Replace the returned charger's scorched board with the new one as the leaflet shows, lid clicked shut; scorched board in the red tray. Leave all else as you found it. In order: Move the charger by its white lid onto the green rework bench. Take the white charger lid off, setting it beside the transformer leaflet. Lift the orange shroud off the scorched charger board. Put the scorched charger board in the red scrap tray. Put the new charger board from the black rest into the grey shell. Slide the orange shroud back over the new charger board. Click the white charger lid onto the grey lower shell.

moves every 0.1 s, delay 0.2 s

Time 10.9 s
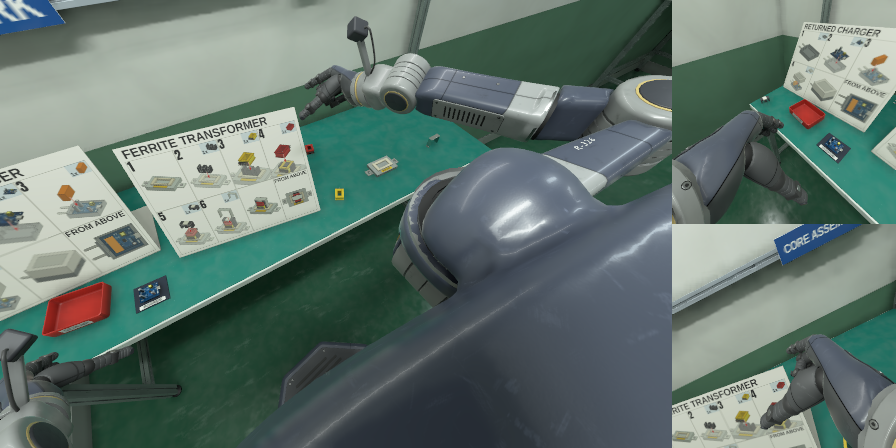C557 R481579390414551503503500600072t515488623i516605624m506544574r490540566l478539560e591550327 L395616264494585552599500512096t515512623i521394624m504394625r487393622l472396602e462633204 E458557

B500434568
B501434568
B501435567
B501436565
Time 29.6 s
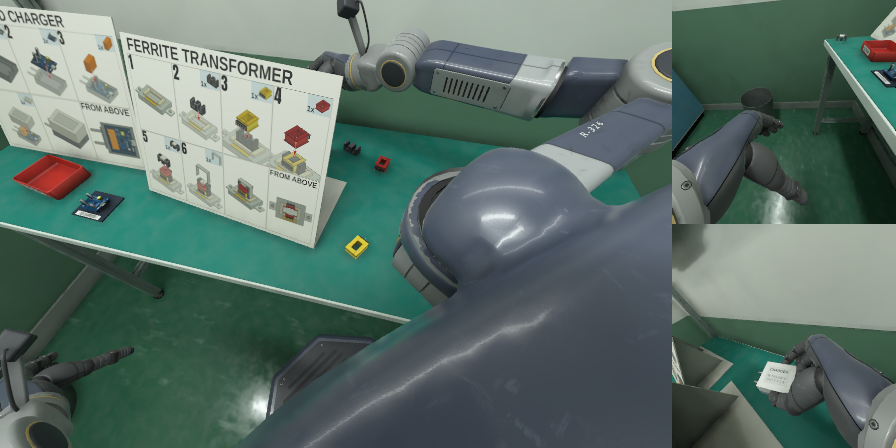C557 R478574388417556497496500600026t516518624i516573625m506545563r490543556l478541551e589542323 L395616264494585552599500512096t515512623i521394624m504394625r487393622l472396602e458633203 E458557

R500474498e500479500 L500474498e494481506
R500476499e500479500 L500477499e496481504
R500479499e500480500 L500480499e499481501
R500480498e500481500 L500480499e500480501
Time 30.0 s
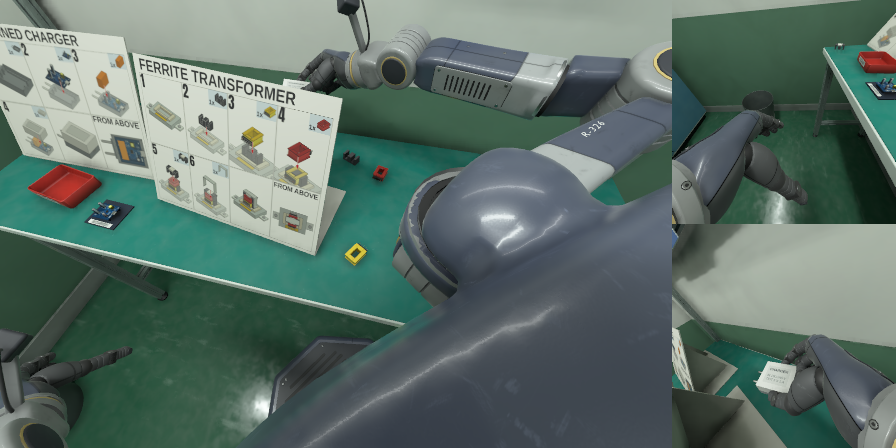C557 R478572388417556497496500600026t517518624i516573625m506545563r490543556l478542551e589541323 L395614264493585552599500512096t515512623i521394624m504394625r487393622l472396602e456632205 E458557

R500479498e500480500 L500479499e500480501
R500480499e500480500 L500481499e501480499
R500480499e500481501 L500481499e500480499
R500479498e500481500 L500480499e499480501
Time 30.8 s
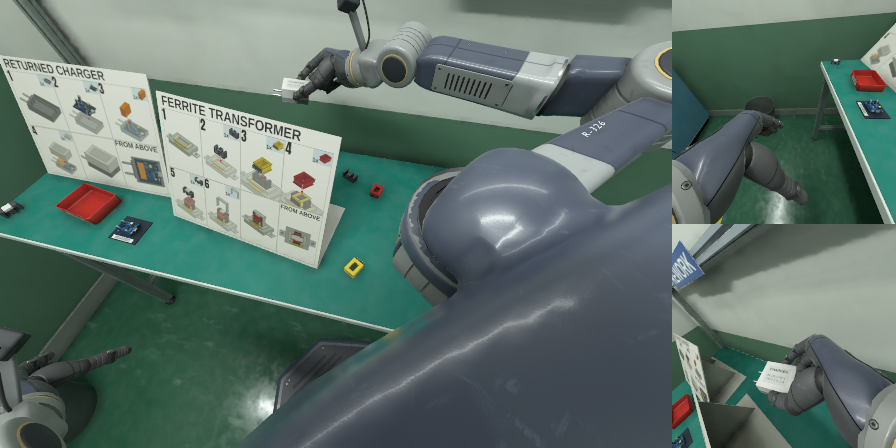C557 R478573388417556497496500600026t517518624i516573625m506545563r490543556l478542551e589541323 L395614264494585551599500512096t515512623i521394624m504394625r487393622l472396602e456632205 E458557

R500480498e500480500 L500480499e500480499
R500479499e500480500 L500479498e500480500
R500480499e500480501 L500480498e501480499
R500481498e500480501 L500482499e503479498
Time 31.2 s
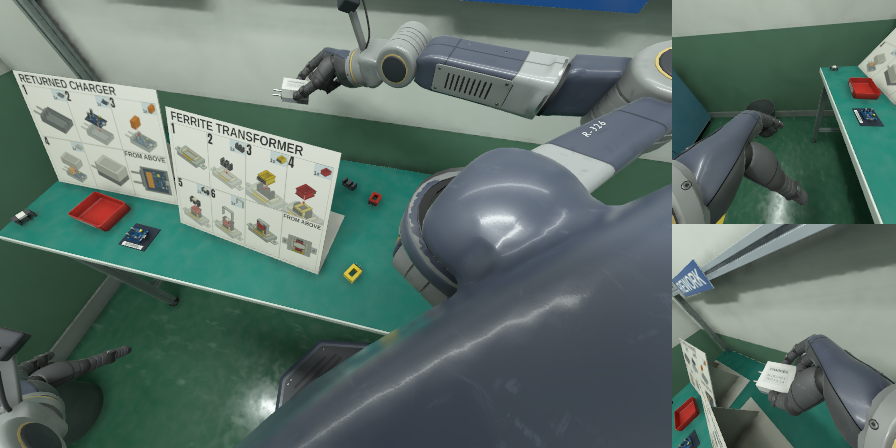C557 R478573388417556497496500600026t517518624i516573625m506545563r490543556l478542551e589541323 L395615264494585551599500512096t515512623i521394624m504394625r487393622l472396602e456632205 E458557

R500484498e500481501 L500485499e507478494
R500489498e500486501 L500490498e506484494
Re500494501 Le502493497
L500499499
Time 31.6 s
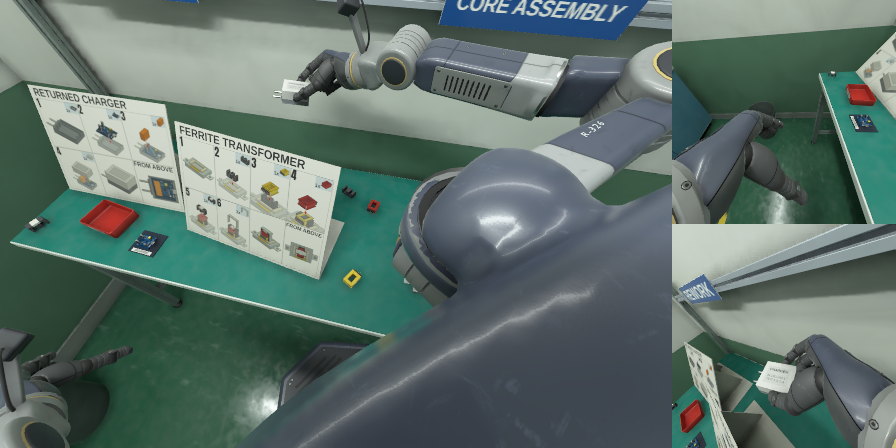C557 R478574388417556497496500600026t517518624i516573625m506545563r490543556l478542551e589542323 L395616264494586551599500512096t515512623i521394624m504394625r487393622l472396602e459633203 E458557

R499498499
hold
hold
R501498498
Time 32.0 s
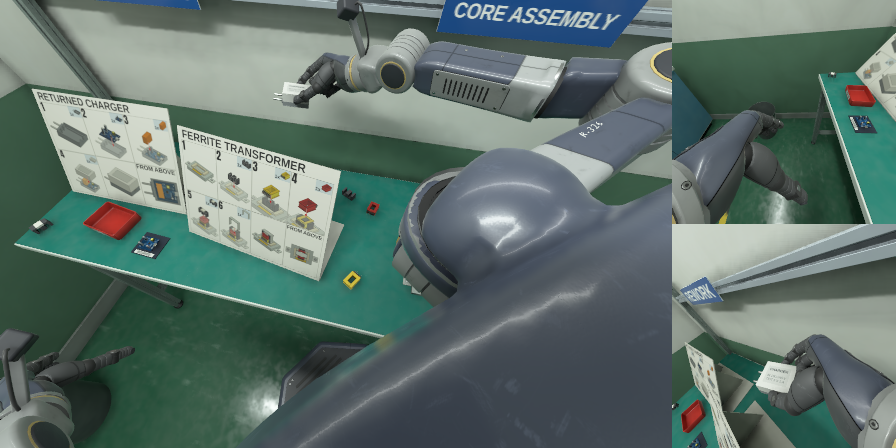C557 R478574388417556496496500600026t517518624i516573625m506545563r490543556l478542551e588542323 L395616264494586551599500512096t515512623i521394624m504394625r487393622l472396602e458633202 E458557

Re502510501
Re501520504
Re503523503
hold
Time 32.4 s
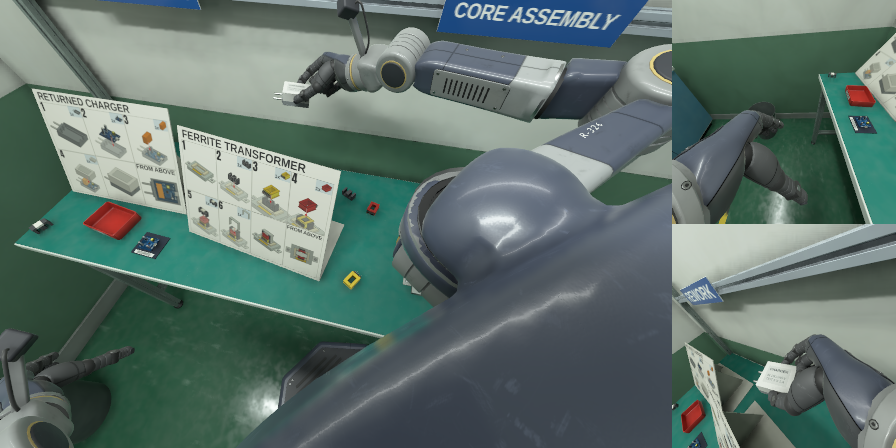C557 R478574388417556497496500600026t517518624i516573625m506545563r490543556l478542551e589547324 L395616264494585552599500512096t515512623i521394624m504394625r487393622l472396602e458633203 E458557

hold
hold
hold
B500505494
B501513484
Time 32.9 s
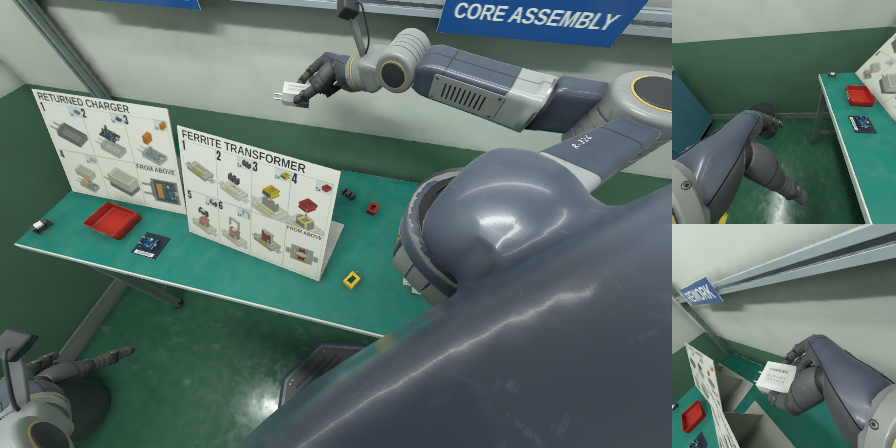C557 R478574388417556497496500600026t517518624i516573625m506545563r490543556l478542551e590550324 L395616264494585551599500512096t515512623i521394624m504394625r487393622l472396602e458633202 E458557

B502522473
B503531464
B504539454
B505546445
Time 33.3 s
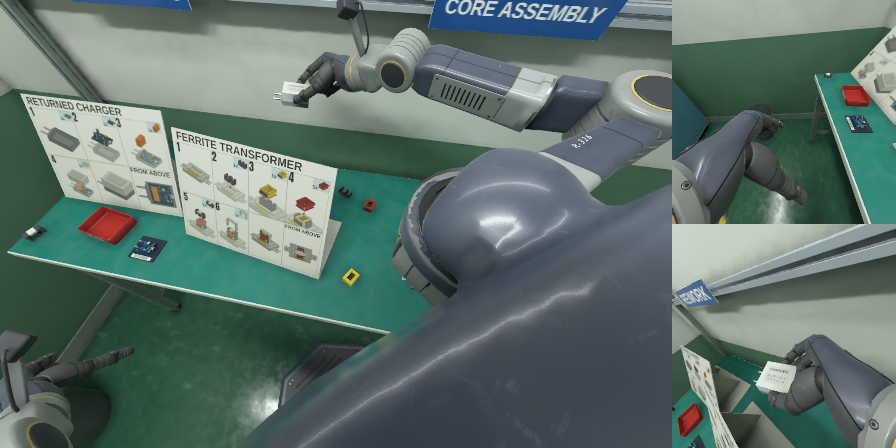C557 R478574388417556496496500600026t517518624i516573625m506545563r490543556l478542551e588550321 L395616264493586551599501512096t515512623i521394624m504394625r487393622l472396602e456633201 E458557

B507552438
B508556432
L499500499 B508560427
B508562425
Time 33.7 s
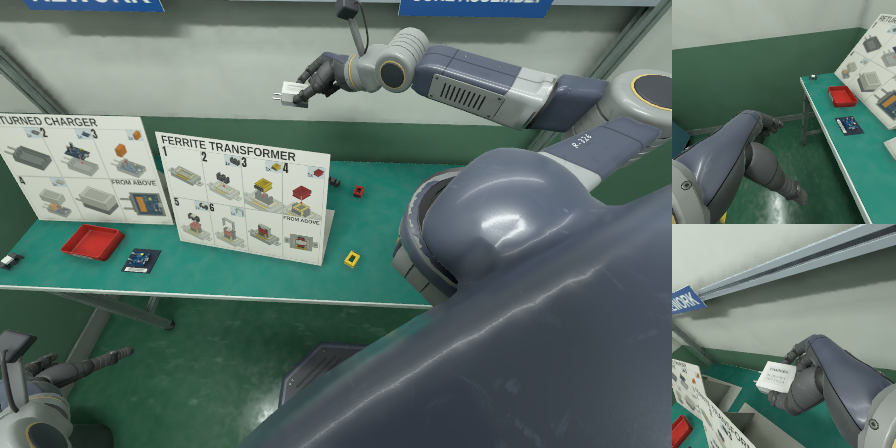C557 R478574388417556497496500600026t517518624i516573625m506545563r490543556l478542551e589550320 L395616264493585552599500512096t515512623i521394624m504394625r487393622l472396602e454633202 E458557

B509564423
B509564423
B508562425
B508559429
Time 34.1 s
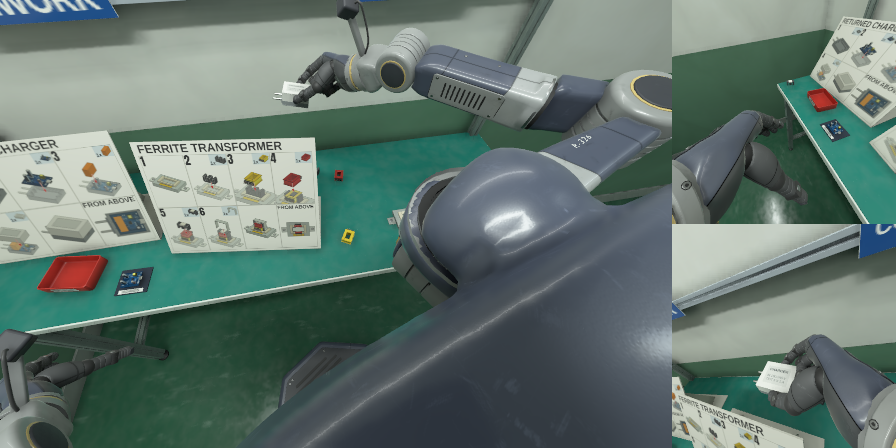C557 R478574388417556497496500600026t517518624i516573625m506545563r490543556l478542551e589550325 L395616264494585552599500512096t515512623i521394624m504394625r487393622l472396602e458633203 E458557

B508555433
B506550439
B505543447
B504536456
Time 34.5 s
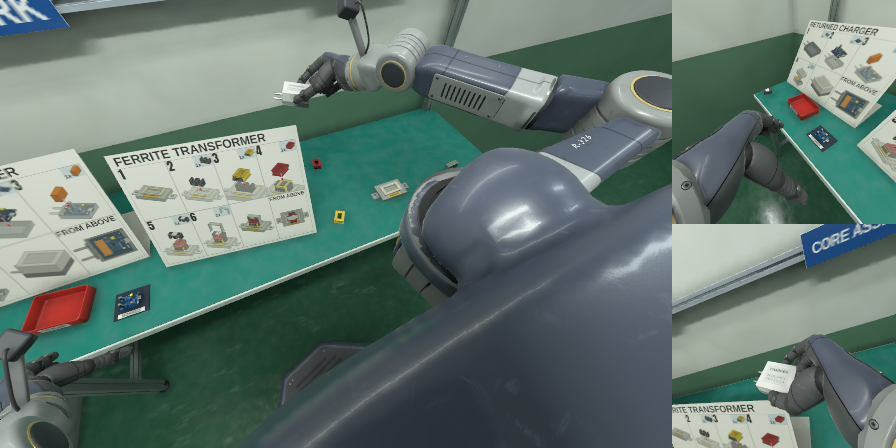C557 R478574389417556497496500600026t517518624i516573625m506545563r490543556l478542551e590550321 L395616265494585552599500512096t515512623i521394624m504394625r487393622l472396602e456633202 E458557

B503529466
B502520476
B501511487
hold
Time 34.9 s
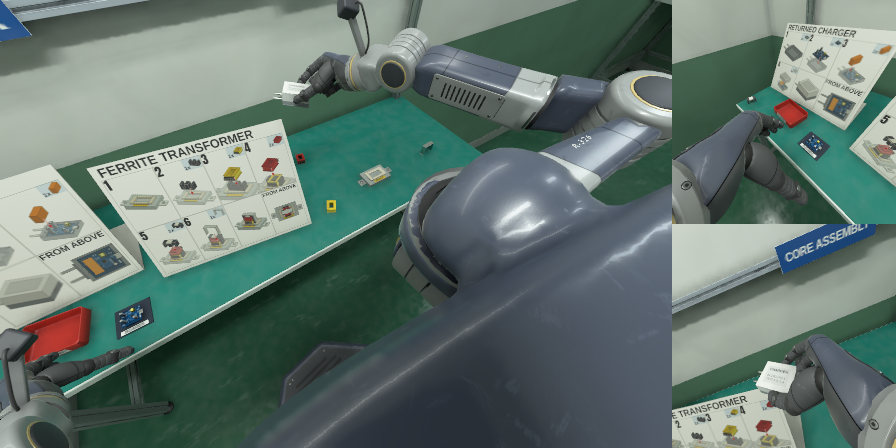C557 R478574388417556497496500600026t517518624i516573625m506545563r490543556l478542551e590550324 L396616264494585552599500512096t515512623i521394624m504394625r487393622l472396602e458633203 E458557

hold
hold
hold
hold
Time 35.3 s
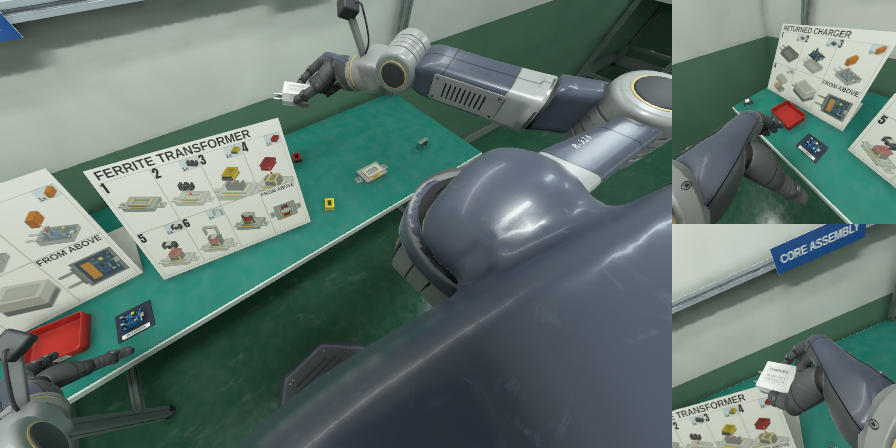C557 R478574388417556497496500600026t517518624i516573625m506545563r490543556l478542551e589550324 L395616264494585551599500512096t515512623i521394624m504394625r487393622l472396602e458633202 E458557

hold
Li499500500m500505500r500501500
Li497500500m500529496r500518501l500505503
Li495500500m501554477r501547490l503533506
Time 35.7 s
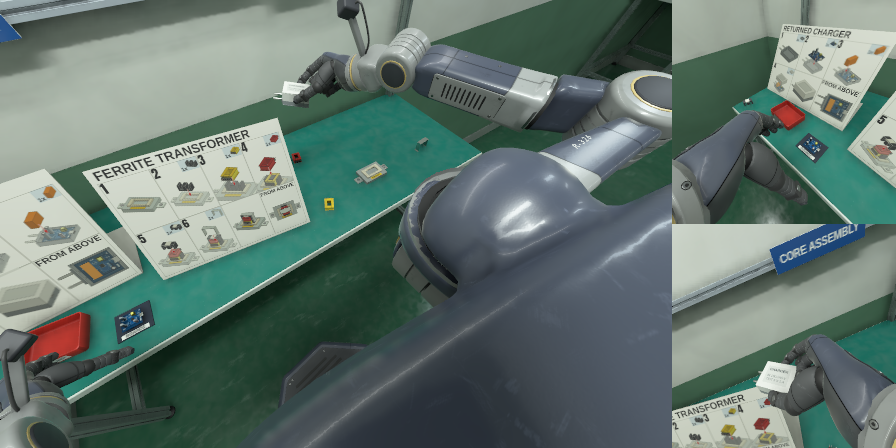C557 R478574388417556497496500600026t517518624i516573625m506545563r490543556l478542551e590550324 L395616264494585552599500512096t515512623i521394624m504394625r487393622l472396602e459633203 E458557

Li495500500m502553460r502563461l507560489
Lm502532455r502545449l507558460
Lm501511470r501519456l502531454
Lr501503480l501507471
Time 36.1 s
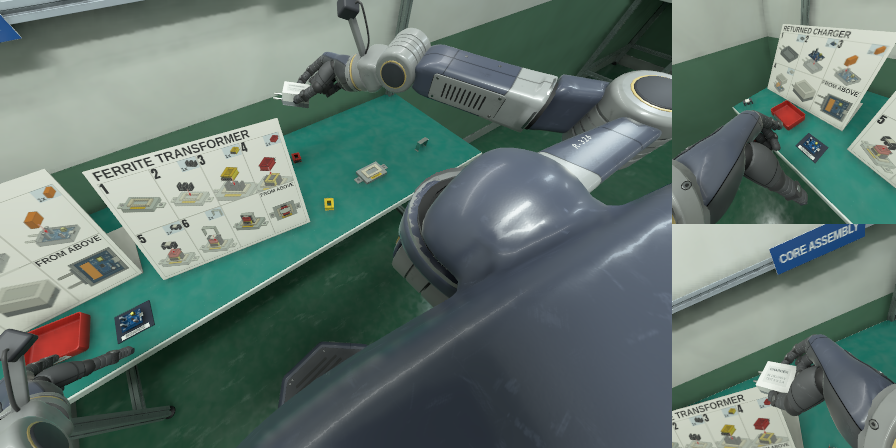C557 R478574388417556497496500600026t517518624i516573625m506545563r490543556l478542551e589550324 L395616264494585551599500512074t515512623i516395624m505451595r489452599l477444602e458633202 E458557

Lr501501494l500499489
Lr500500498l501500496
Lr500500498l500499497
Ll501500498
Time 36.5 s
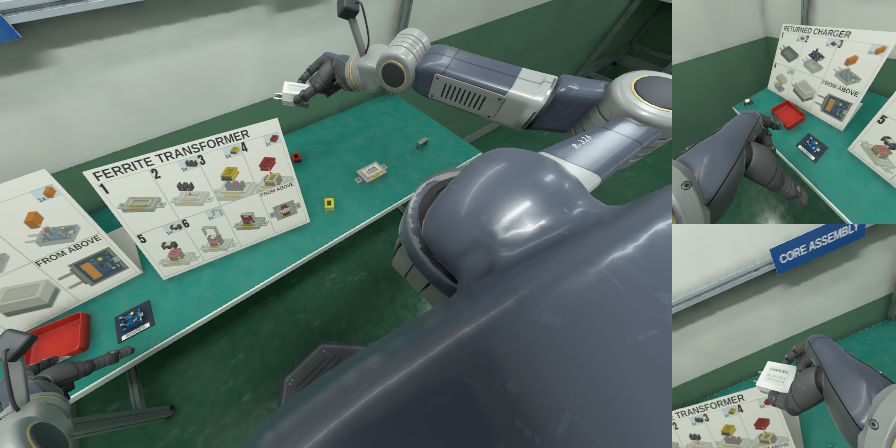C557 R478574388417556497496500600026t517518624i516573625m506545563r490543556l478542551e589550324 L395616264494585551599500512072t515512623i515395624m506456575r490460568l478462562e458633202 E458557

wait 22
Rt502529492
hold
hold
hold
hold
hold
hold
hold
hold
hold
hold
hold
hold
hold
hold
hold
hold
E501500
E514498
E541494
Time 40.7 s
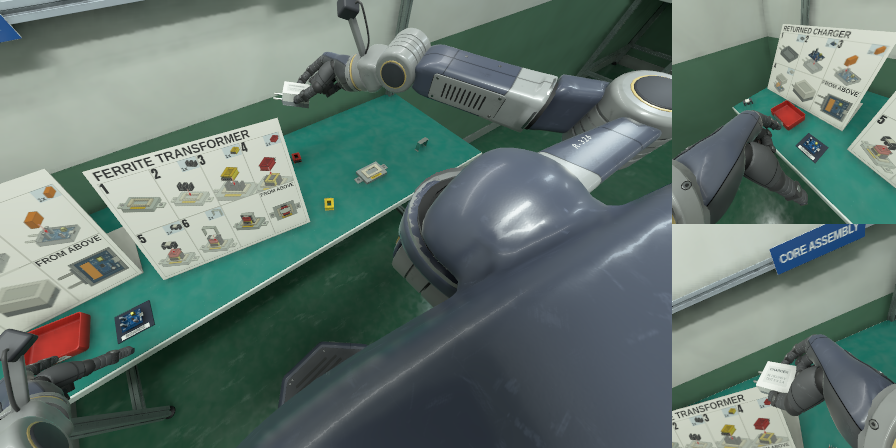C557 R478574388417556497496500600026t516518624i516573625m506545563r490543556l478542551e589550324 L395616264494585551599500512072t515512623i515395624m506456574r490460566l479461560e458633202 E458557

E575488
E606483
E627480
E635479
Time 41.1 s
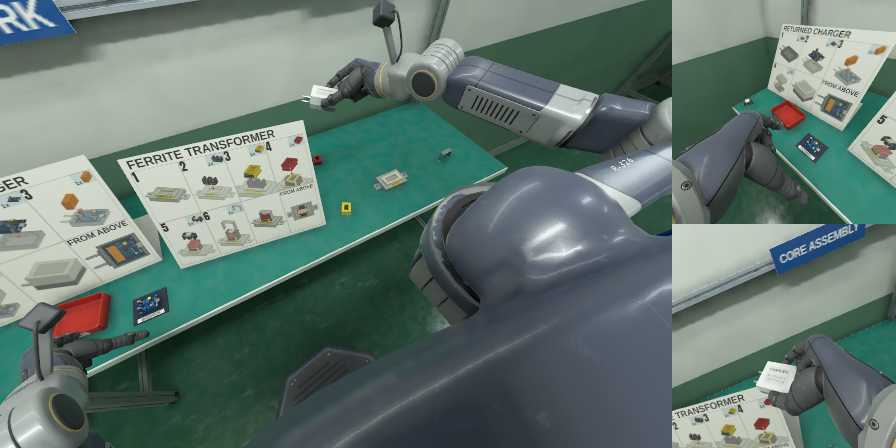C555 R509575389418556513516500599026t516518624i516573625m506545563r490543556l478542551e605550303 L403617284504585552600500491072t515512623i515395624m506456574r490460566l479461560e452633211 E470555

E628480
E607483
E575488
hold
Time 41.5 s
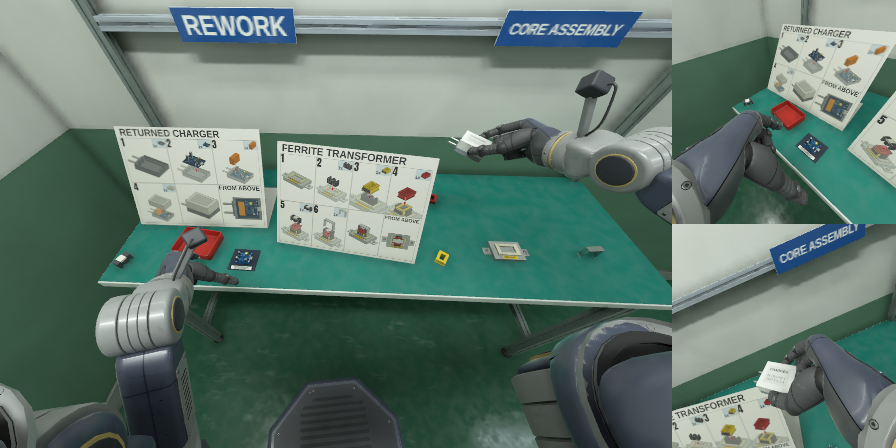C550 R589576357439556555567500574026t516518624i516573625m506545563r490543556l478542551e624552233 L443618327531585541579500439072t515512623i515395624m506456574r490460566l479461560e445635238 E503550

hold
hold
hold
hold
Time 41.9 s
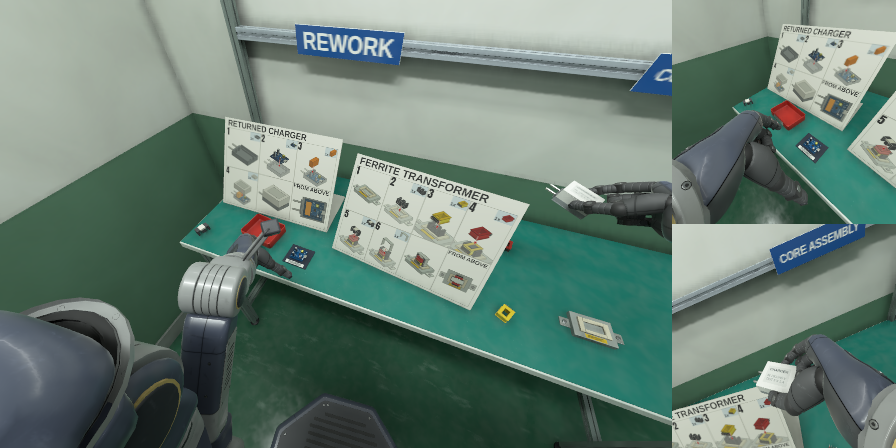C548 R611576336451556566580500560026t516518624i516573625m506545563r490543556l478542551e621552208 L462618335539585534566500425072t515512623i515395624m506456574r490460566l479461560e446635248 E514548

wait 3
R492503500500499500500 L501502501500503499500t500497501i500508502
R483508501500498499500 L504506503500506499500t500489502i500517502
R471515502499497499500 L508510506500511498500t500489501i500516501
R461521503499495499500 L512514508501515497500t500488500i500511500
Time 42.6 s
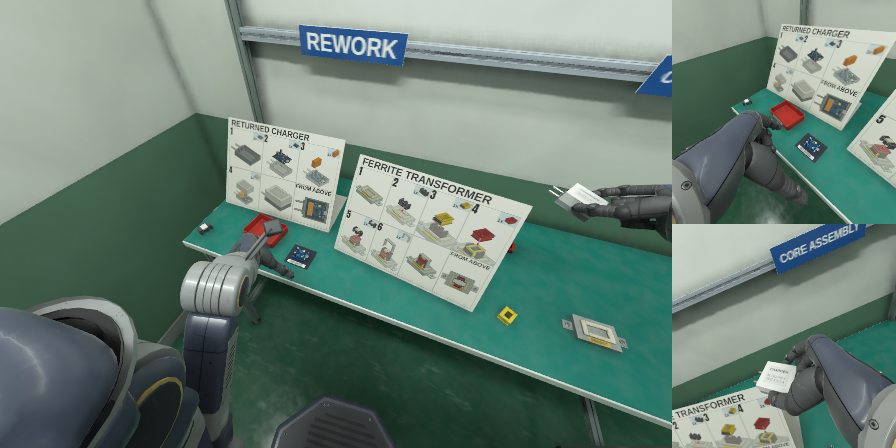C548 R608578337450556566579500561026t516518624i516573625m506545563r490543556l478542551e621553209 L463620336541585532562500422064t515509624i515403626m506456574r490460566l479461560e447635247 E514548

R456524504499494499500e507520515 L514516509501516496500t500490500i500503500
R455525504499494499500e507525521 L515517510500517496500
R455527504499494499500e505531523 L515516510501518496500t500492501i500511500m500500499r500499499l500499499e503502504
R456528505499494499500e503536525 L515516510501518496500t500498500i500502500m501500500r500499500l500499500
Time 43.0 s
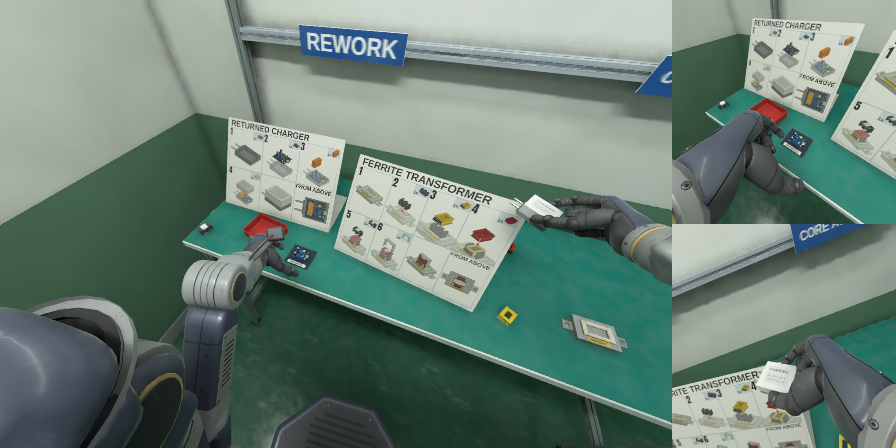C548 R593588338446558561575500566026t516518624i516573625m506545563r490543556l478542551e624561216 L469626339551583523544497410046t515496625i515413626m506456574r490460566l479461560e448635245 E514548

R456528504499494498500e500537526 L515516510501517496500t500498500i500501500
R456530504499494498500e497538527 L515517510501517496500t500499499r500500501l500500501
R457530504499494498500e494537527 L515516510501517496500t500492500i501511499m500500499r500500499l500500499
R457530504499494499500e491536527 L515516510501517497500t500500499i500500499m499500500r500501500l500501500
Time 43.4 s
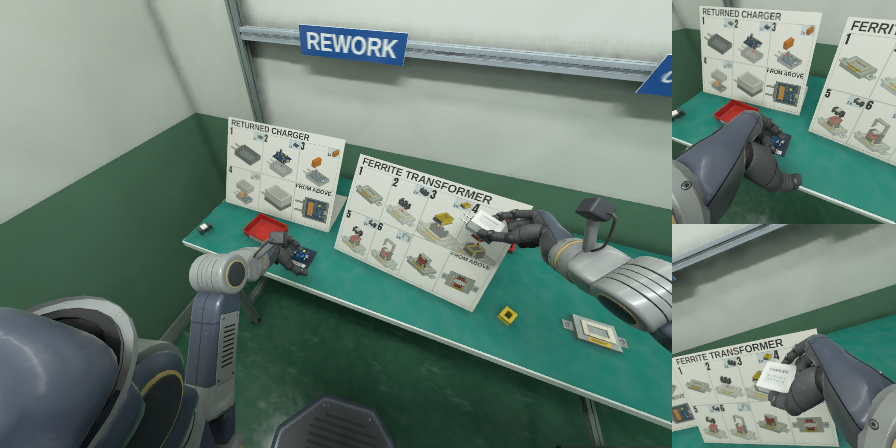C548 R573601340442560555568499573026t516518624i516573625m506545563r490543556l478542551e624578227 L477633343560580508518497402040t515492625i515416626m507456574r490459566l479461559e449635249 E514548

R457530504499495499500e489534527 L515516511501517497500t500501500i500498500
R458530504499495498500 L516517511500518496500r500500501
R458530504498494498500 L516516510500518496500
R458530504498494499500 L516516510501517496500
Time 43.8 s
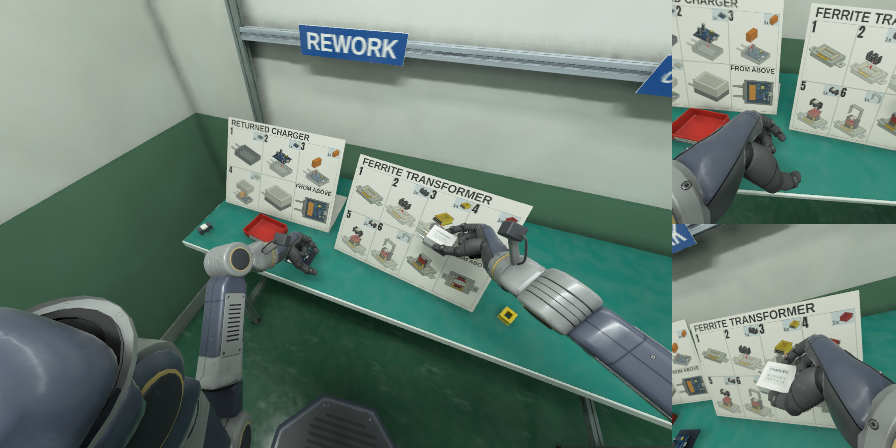C548 R554614342439562549562499578026t516518624i516573625m506545563r490543556l478542551e619593239 L485640348564577492491497400038t515490624i515417625m506456574r490460566l478461560e450636258 E514548

R458531503499494499500e480527522 L516516510501516497500
R459531503499494499500e479524521 L515514509501515497500
R460531503499494499500e477523520 L511510506500512497500
R460533503499494499500e476522518 L506506504500508498500
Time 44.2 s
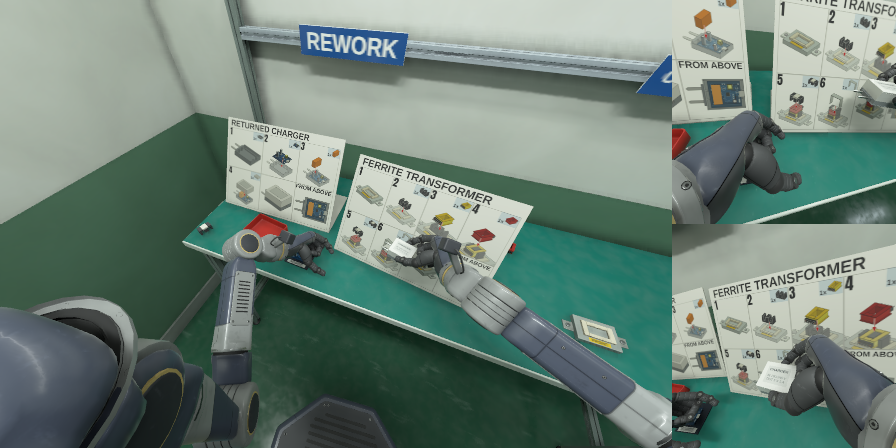C548 R535628344436564542554500584026t516518624i516573625m506545563r490543556l478542551e610605248 L492648352563573475465499406039t515491625i515416626m506456574r490460566l478461560e451635269 E514548

R461533503500495499500e475520517 L503503501
R463532503500495499500
R470528502499495499500
R478524502499497499500
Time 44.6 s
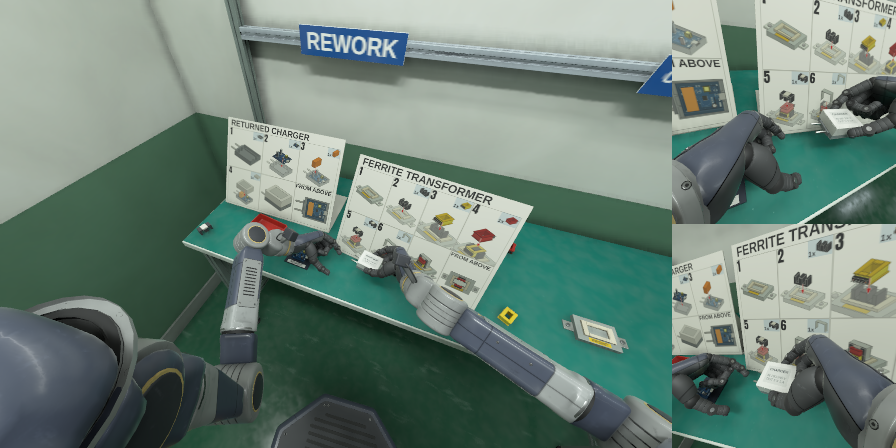C548 R516645346433566534546500589026t516518624i516573625m506545563r490543556l478542551e599615256 L495650353562572469455500410039t515491625i515416626m506456574r490460566l478461560e451635272 E514548

R488518501
R496513500
R500508500
R500505499 L500499499
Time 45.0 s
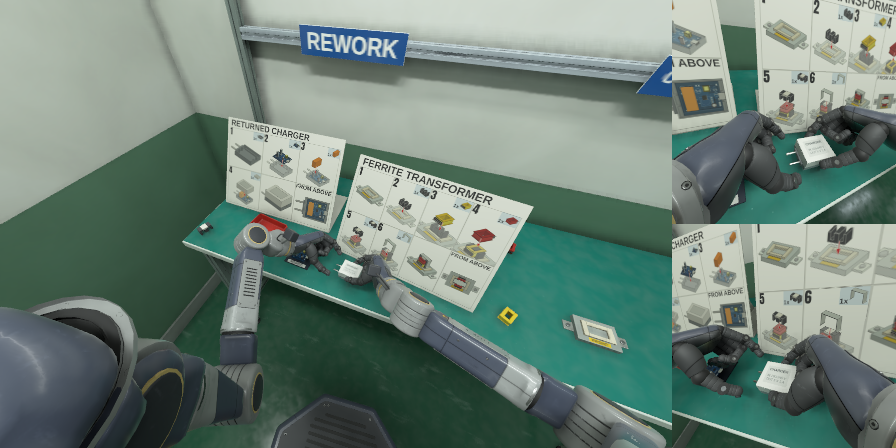C548 R509654346433567531543501590026t516518624i516573625m506545563r490543556l478542551e593619257 L495650353562572469456500410039t515491625i515416626m506456574r490460566l478461560e451635272 E514548

hold
hold
hold
hold
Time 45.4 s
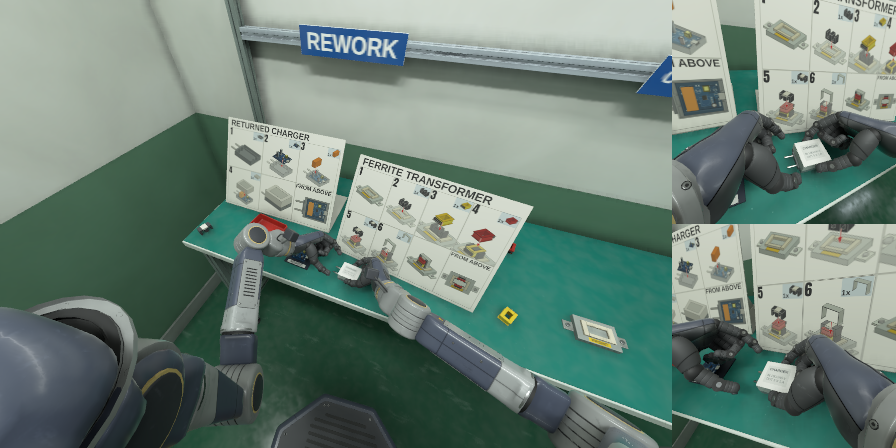C548 R509656346433567532543501590026t516518624i516573625m506545563r490543556l478542551e593620256 L495650353562572469456500410039t515491625i515416626m506456574r490460566l478461560e451635272 E514548

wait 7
L503501497
L506503496
L510507494
L513509493
L515510492
L514510493500501500500t500498500
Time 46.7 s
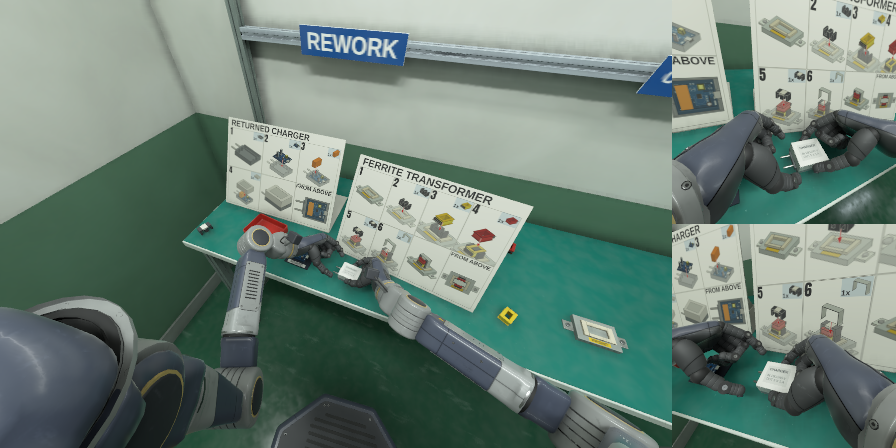C548 R509656346433567532543501590026t516518624i516573625m506545563r490543556l478542551e593620256 L498653351562572469456500410039t515491625i515416626m506456574r490460566l478461560e451635269 E514548

L509510495t500499500i500501500
L505508497
L502505498
L500503499
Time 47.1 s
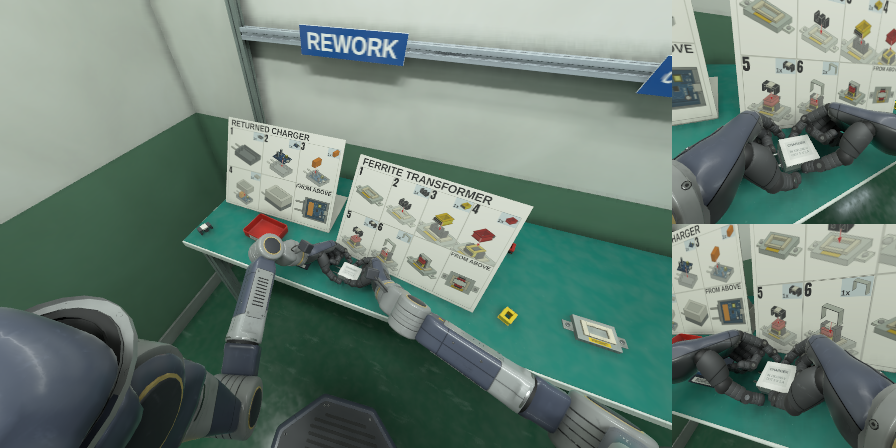C548 R509656346433567532543501590026t516518624i516573625m506545563r490543556l478542551e593620256 L503657349562572468455500411038t515489625i515416626m506456574r490460566l478461560e451636267 E514548

hold
L500501499
Lt499500500
hold
Lt498500500
hold
L500500499t498497500i499503500
Lt499489500i499511500
hold
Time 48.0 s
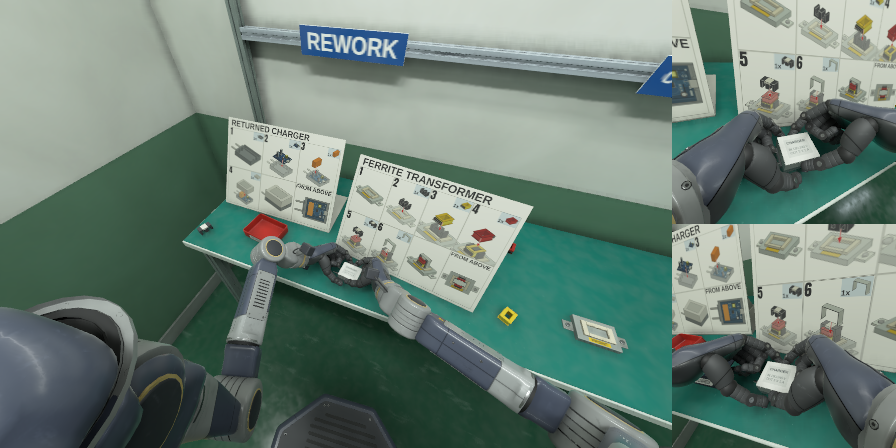C548 R509656347433567532543501590026t516518624i516573625m506545563r490543556l478542551e593620256 L504658349562572468455500411038t516490625i515417626m506456574r490460566l478461560e451636267 E514548

Lt500489500i500512500
Lt499502500i500507500
R500500499 Lt500496499i501508499
Lt501485497i502518496m500500497r500500497l501499498
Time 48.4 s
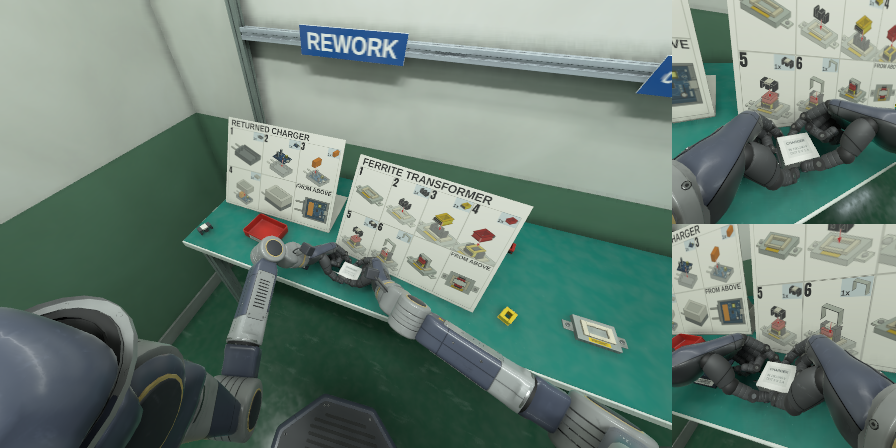C548 R509656346433567532543501590026t516518624i516573625m506545563r490543556l478542551e593620256 L504658349562572469455500411028t516484625i515426626m506457574r490460566l478461560e451636267 E514548

L500501498500500501500t501473493i503527491
Lt501471492i503528490m500500497r500500497l501499497
Lt502469492i504530490m500500497r500500497l501500497
Lt502470492m500500497r500500497
Lt502471492m500500497r500500497l500500498
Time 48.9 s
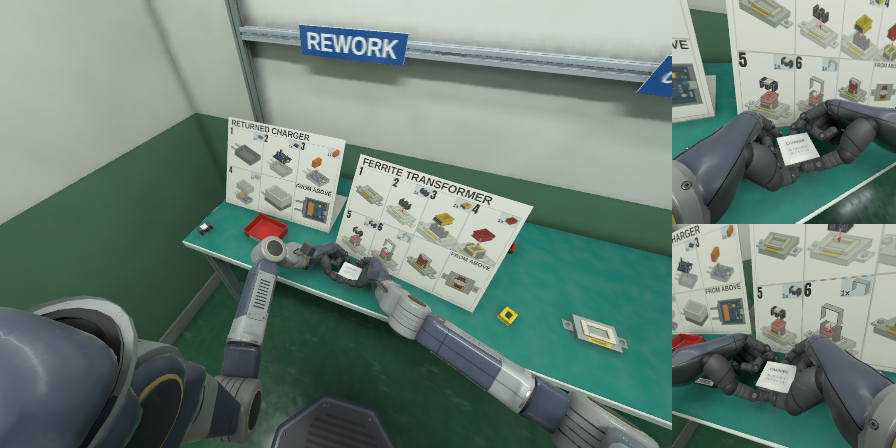C548 R509656346433567532543501590026t516518624i517573625m506545563r490543556l478542551e593620256 L504658349562572469455500411025t515482624i515427625m506456570r490460563l479460556e451636267 E514548

Lm501500497r500500497l500500498
hold
R500498499 Lm500500497r500499497l500499498
R500496499
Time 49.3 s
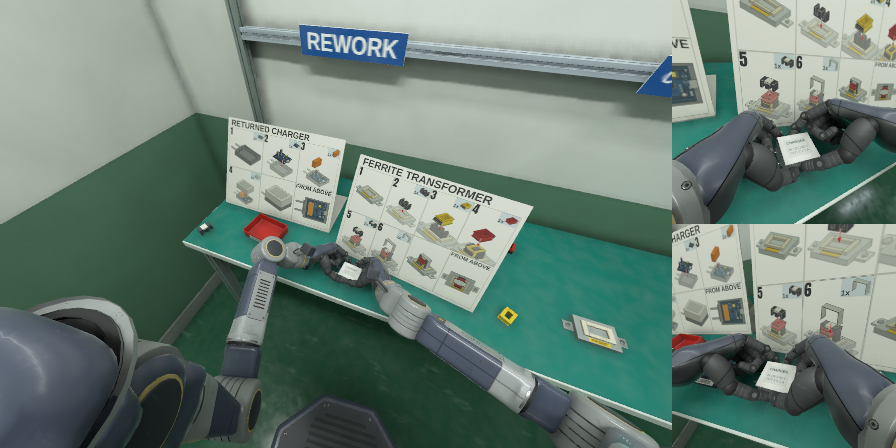C548 R509656346433567532543501590026t516518624i517573625m506545563r490543556l478542551e593620256 L504658349562572469455500411024t516481624i516427625m507456567r490460559l479461554e451636267 E514548

R500493500e504495506 Lm500500497l500499498
R500489500
R500486499 Lt501471492m500499498r499499499l500499499
R500484499501499500500
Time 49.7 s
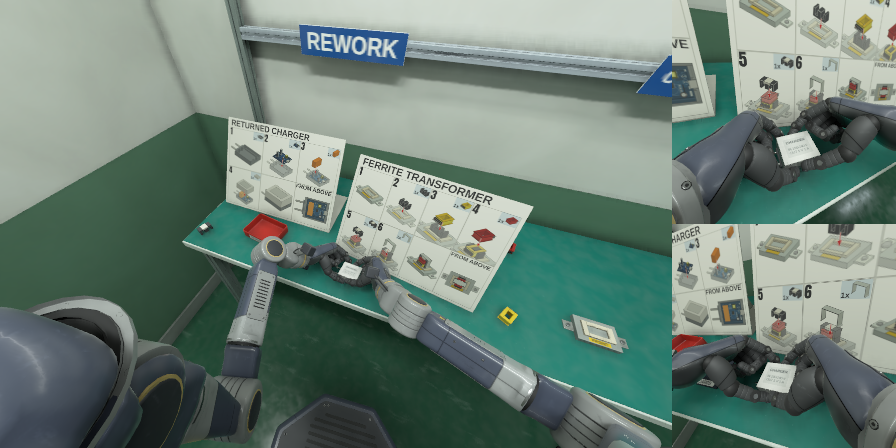C548 R509654346433567531543501590026t515518624i516573625m506545563r490543556l478542551e594618258 L504658349562572469455500411025t517482624i516427625m507456564r490459557l478459552e451636267 E514548

R500489498
R499492499 Lt500478495i501523494m500499500r500499499l500499499
Lt500476494i502525493
Lt501473493i503527492r500499499
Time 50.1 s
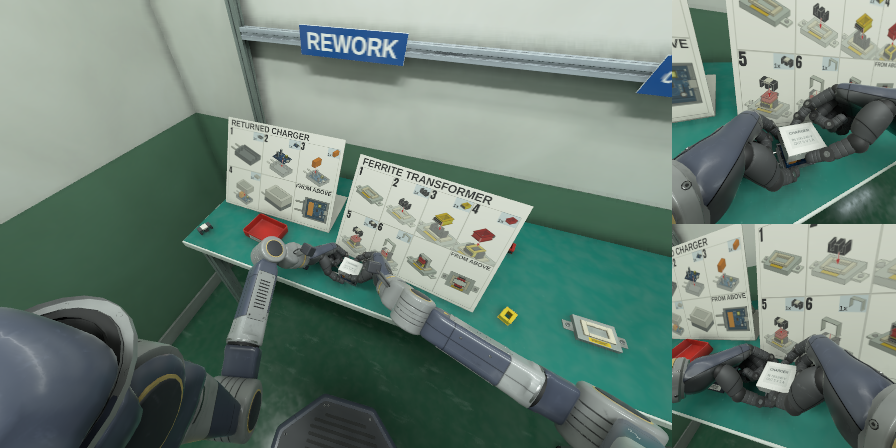C548 R509648347433567531543500590026t516518624i516573625m506545563r490543556l478542551e595617259 L504658349562572469455500411026t516482624i515427625m506455563r490458556l478458551e451636267 E514548

Lt502470492i504530491
hold
Rt504529492i502472491
R500499499
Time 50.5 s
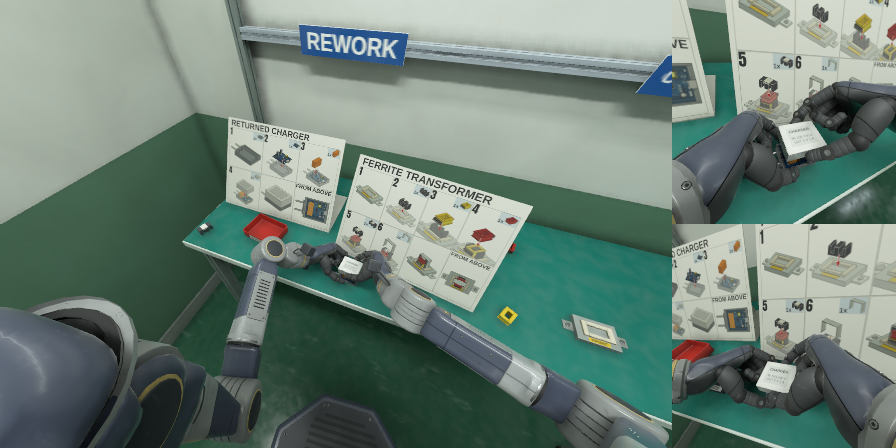C548 R509648347433567531543500590026t516518624i516573625m506545563r490543556l478542551e595617259 L504658349562572469455500411026t516482624i515427625m506455563r490457555l478458550e451636267 E514548

L500500499
hold
hold
hold
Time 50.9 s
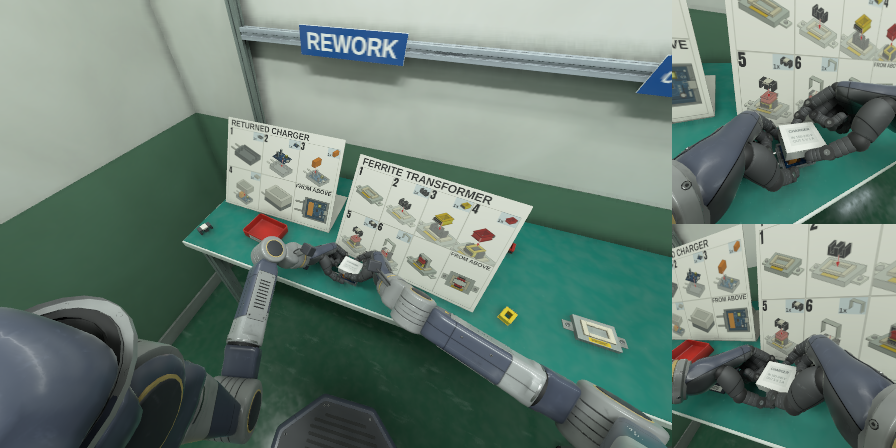C548 R510648346433567531543501590026t518518624i514573625m506545563r490543556l478542551e595617259 L504658349562572469455500411026t516482624i515427625m506455563r490457555l478458550e451636267 E514548

R504500496 Lt501482497i503519496
R510500493t500529492 Lt500497500i500503500
R518499489 Lt500501500i500499500
R524500484 Lt500502500i499497500
R528501482e521488476 Lt500502500i499496500
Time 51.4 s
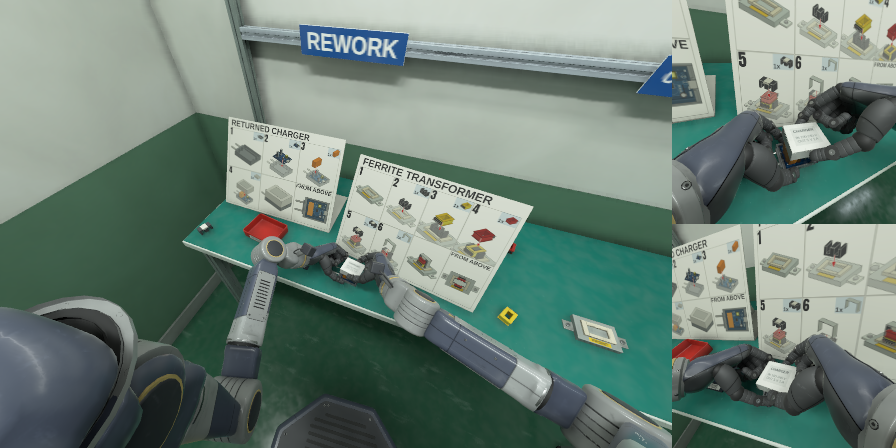C548 R513648344433567531543500590026t518518624i514573625m506545563r490543556l478542551e599616255 L504658349562572469455500411028t516484625i515427626m506455563r490457555l478458550e451636267 E514548

R528503482e521485477 L500499500t500504500i500492500m500501502r500501502l500501501
R526507484e517487476 L499499500t500506500i500489500m500501505l501503503
R524510485e512490476 L498497500t499504499i500489499m500500506r500500505l500502504
R521511486500500500500e509492478 L497491501t499501500i500496500m500500506r500501504l501502506
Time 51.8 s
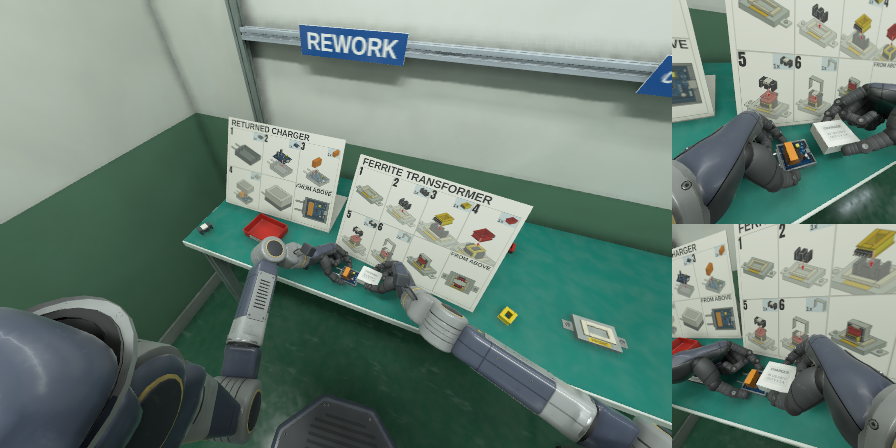C548 R525649337433567532543500590026t517518624i514573625m506545563r490543556l478542551e607611243 L504658349562572469455500411033t516487625i515422626m506455564r490458556l478458551e451636267 E514548

R518512487t500529492 L496485501501500501500i500501500m500500506r500501507
R513512491 L492481502502500504500m500501505l501500503
R507510495499500500500 L489478505503500505500t500499500r500501504l500500502
R503507497 L487476506503500506500r500500502l500500502
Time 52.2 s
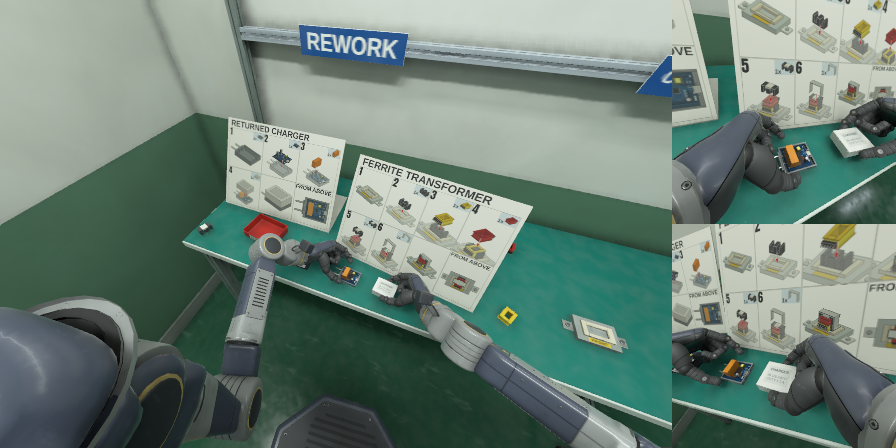C548 R534655332433567532543500590026t516518624i514573625m506545563r490543556l478542551e609609234 L502654349560573469455500411038t515490625i515416625m506456572r490459563l479461557e451636268 E514548

R501504499 L487477506503500507500m500500501
L490482504503500506500
Rt500522495i504478494 L494489502502500504500
Rt500508499i501492499 L497495501
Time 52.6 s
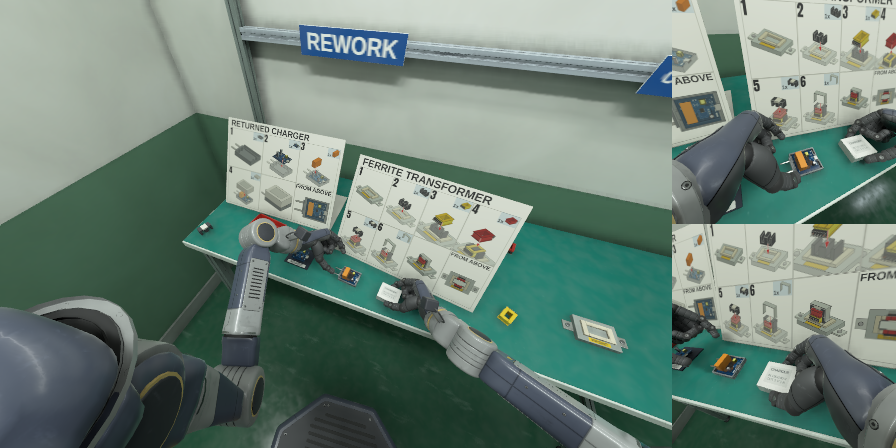C548 R535657331432567531543501590026t516518624i514573625m506545563r490543556l478542551e609609233 L497644353553580473455500411037t515489625i515417625m506456574r490460566l478461559e452635273 E514548

Rt500499500i500501500
Rt500498500i499502500
Rt500497500i499503500
Rt500497500i500504500
